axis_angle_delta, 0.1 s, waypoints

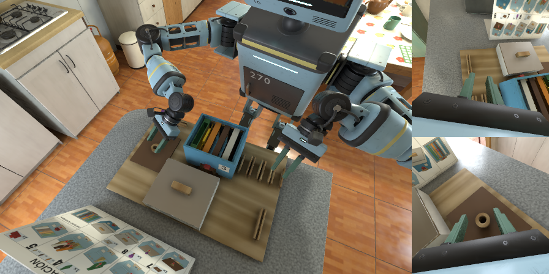R 570 -255 59, 66 -24 -71, -34 -94 -1, 58. L 473 193 212, 66 -9 -74, -13 -99 0, 26. Base. Camera 780 165 743, -43 -33 -84, -58 81 -2

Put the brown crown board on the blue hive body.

right position: 0.0 0.0 -1.8; rotation: -0.44 0.53 -0.72 0.2
left position: 0.1 -0.1 0.0; rotation: 0.12 0.99 -0.10 0.2
base: 0.0 0.0 0.0
